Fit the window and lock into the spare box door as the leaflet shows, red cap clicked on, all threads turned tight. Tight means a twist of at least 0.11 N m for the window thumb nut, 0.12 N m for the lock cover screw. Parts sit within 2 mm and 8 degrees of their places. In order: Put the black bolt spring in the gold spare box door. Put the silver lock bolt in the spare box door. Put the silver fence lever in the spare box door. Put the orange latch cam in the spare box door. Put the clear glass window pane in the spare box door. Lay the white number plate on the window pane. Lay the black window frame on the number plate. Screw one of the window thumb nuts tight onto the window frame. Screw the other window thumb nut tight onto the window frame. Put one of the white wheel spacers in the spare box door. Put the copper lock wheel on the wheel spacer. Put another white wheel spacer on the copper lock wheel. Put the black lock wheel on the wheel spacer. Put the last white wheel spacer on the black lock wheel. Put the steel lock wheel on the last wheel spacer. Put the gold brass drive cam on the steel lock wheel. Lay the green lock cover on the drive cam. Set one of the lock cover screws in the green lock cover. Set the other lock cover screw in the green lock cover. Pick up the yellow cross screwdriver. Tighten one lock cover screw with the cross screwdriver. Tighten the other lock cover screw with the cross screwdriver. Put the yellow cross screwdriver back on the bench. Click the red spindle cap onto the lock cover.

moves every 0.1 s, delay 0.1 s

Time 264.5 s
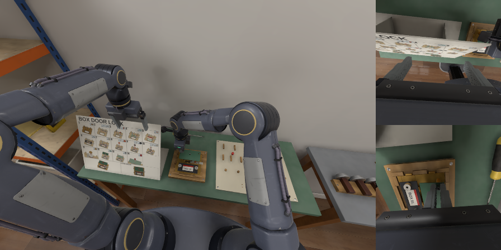C548 R490665353500600500516500599008e539562310 L440612349500600500599500485110e424536274

R501500499
hold
R501500499
R501501499
hold
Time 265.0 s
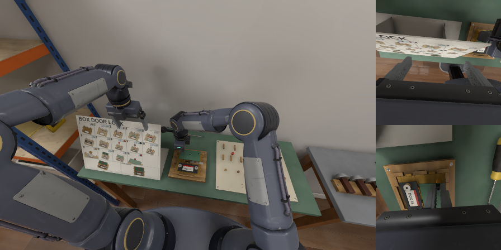C548 R490666353500600500516500599008e539562310 L440612349500600500599500485110e424536274

hold
hold
R501499499500500500510
R501499499500500500507
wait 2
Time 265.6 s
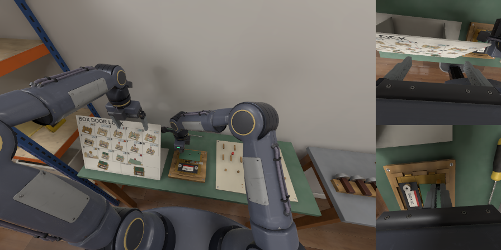C548 R490666353499600500516500599009e539562310 L440612349500600500599500485110e424536274

hold
R501500499
R501496499
R502490499
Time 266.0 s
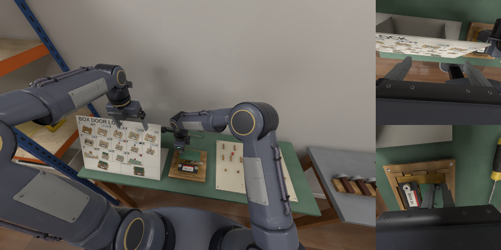C548 R491666353500600500516500599015e539562310 L440612349500600500599500485110e424536274

R510488499501500500504
R525492500
R541497500
R552499501
